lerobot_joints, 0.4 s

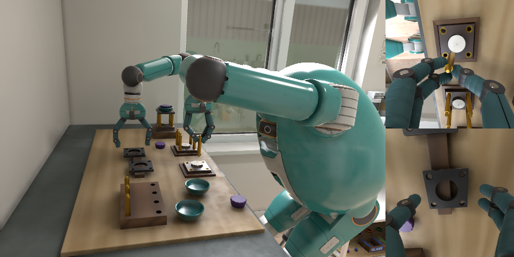R joints 124 54 -89 82 102 -82 48, 592 -130 69, 0 0 -100, 100 9 0, 86, tips 0 -52 146, 12 51 147, -12 51 147. L joints 127 40 -74 111 -73 90 99, 368 -27 121, -9 1 -100, 100 -2 -9, 0, tips 0 10 145, 12 -12 147, -12 -3 144. Torso joints 342. Base. Camera 527 839 407, -15 -95 -28, -99 14 5
{"right_j1.pos": 123.5, "right_j2.pos": 54.2, "right_j3.pos": -89.2, "right_j4.pos": 82.1, "right_j5.pos": 102.0, "right_j6.pos": -81.7, "right_j7.pos": 48.2, "right_grip.pos": 69, "right_thumb_x.pos": 0.0, "right_thumb_y.pos": -52.3, "right_thumb_z.pos": 145.7, "right_index_x.pos": 11.5, "right_index_y.pos": 51.1, "right_index_z.pos": 146.9, "right_middle_x.pos": -11.5, "right_middle_y.pos": 51.2, "right_middle_z.pos": 146.8, "left_j1.pos": 126.6, "left_j2.pos": 39.5, "left_j3.pos": -73.5, "left_j4.pos": 111.2, "left_j5.pos": -73.4, "left_j6.pos": 90.3, "left_j7.pos": 98.8, "left_grip.pos": 0, "left_thumb_x.pos": 0.0, "left_thumb_y.pos": 9.8, "left_thumb_z.pos": 144.9, "left_index_x.pos": 11.5, "left_index_y.pos": -11.9, "left_index_z.pos": 146.6, "left_middle_x.pos": -11.5, "left_middle_y.pos": -3.0, "left_middle_z.pos": 144.4, "t1.pos": 342.2, "forward.pos": 0.0, "left.pos": 0.0, "turn_left.pos": 0.0}

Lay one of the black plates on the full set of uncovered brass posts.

{"right_j1.pos": 123.4, "right_j2.pos": 54.3, "right_j3.pos": -89.2, "right_j4.pos": 82.2, "right_j5.pos": 102.0, "right_j6.pos": -81.5, "right_j7.pos": 48.2, "right_grip.pos": 69, "right_thumb_x.pos": 0.0, "right_thumb_y.pos": -52.5, "right_thumb_z.pos": 145.7, "right_index_x.pos": 11.5, "right_index_y.pos": 51.4, "right_index_z.pos": 146.8, "right_middle_x.pos": -11.5, "right_middle_y.pos": 51.4, "right_middle_z.pos": 146.8, "left_j1.pos": 125.9, "left_j2.pos": 36.7, "left_j3.pos": -74.5, "left_j4.pos": 112.7, "left_j5.pos": -75.1, "left_j6.pos": 88.1, "left_j7.pos": 102.4, "left_grip.pos": 0, "left_thumb_x.pos": 0.0, "left_thumb_y.pos": 4.6, "left_thumb_z.pos": 143.1, "left_index_x.pos": 11.5, "left_index_y.pos": -4.3, "left_index_z.pos": 143.7, "left_middle_x.pos": -11.5, "left_middle_y.pos": -2.9, "left_middle_z.pos": 144.4, "t1.pos": 343.0, "forward.pos": -0.1, "left.pos": -0.1, "turn_left.pos": 0.0}
